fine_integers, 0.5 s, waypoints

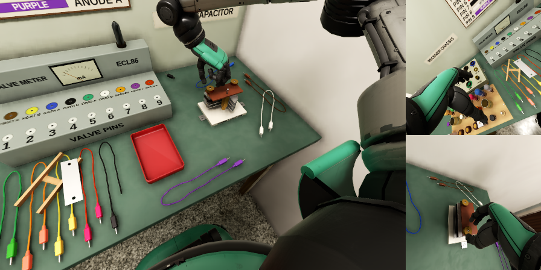R 510 -288 926, 1 -1 -100, -52 -86 0, 29, tips 15 25 125, 23 69 125, 6 69 125, -10 40 66, -22 39 60. L 320 378 1071, 0 0 -100, -100 0 0, 96, tips 15 12 123, 21 -106 124, 4 -106 125, -13 -107 122, -28 -104 102. Base. Head -28 47. Camera 134 -37 1260, 49 -32 -81, -46 -89 7
50986,-28844,92583,30226,-8428,169,2922,1469,2464,12452,2326,6905,12517,595,6869,12531,-1009,3992,6631,-2168,3877,5977,31959,37804,107053,22222,-22191,-9,9600,1510,1202,12308,2107,-10567,12423,401,-10620,12530,-1251,-10690,12154,-2811,-10438,10221,0,0,0,-4814,8199

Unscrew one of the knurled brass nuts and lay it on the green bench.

50802,-28566,90177,30293,-8319,194,2943,1469,2433,12457,2324,6914,12517,593,6888,12538,-1010,3994,6639,-2122,3875,5903,31991,37796,107103,22225,-22196,-2,9600,1510,1202,12308,2107,-10567,12423,401,-10620,12530,-1251,-10690,12154,-2811,-10438,10221,-10,3,0,-4812,8197
